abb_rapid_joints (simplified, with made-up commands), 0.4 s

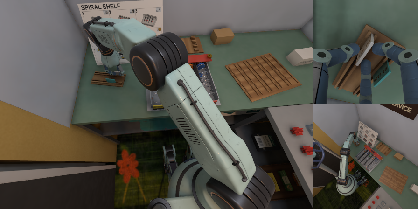R joints -37 48 54 -10 67 -128, 523 383 47, 5 -2 -100, -98 20 -6, 23, tips 0 -20 146, 17 10 146, -17 10 147. Torso joints 174. Base. Camera 40 205 602, 42 -4 -90, -9 -100 0
MoveAbsJ [-36.7,48.4,54.3,-10.1,66.9,-128.4], v10, fine, tool0;
g_MoveTo 23.4;
Set_thumb [0.0,-19.6,146.4];
Set_index [17.2,9.9,146.5];
Set_middle [-17.0,10.0,146.7];
Set_torso [174.2];
Set_base [0.0,0.0,0.0];

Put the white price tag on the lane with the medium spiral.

MoveAbsJ [-36.7,48.4,54.4,-10.1,66.7,-128.4], v10, fine, tool0;
g_MoveTo 13.3;
Set_thumb [0.0,-14.6,146.4];
Set_index [13.2,7.9,146.5];
Set_middle [-13.0,7.0,146.7];
Set_base [-0.1,-0.1,0.0];
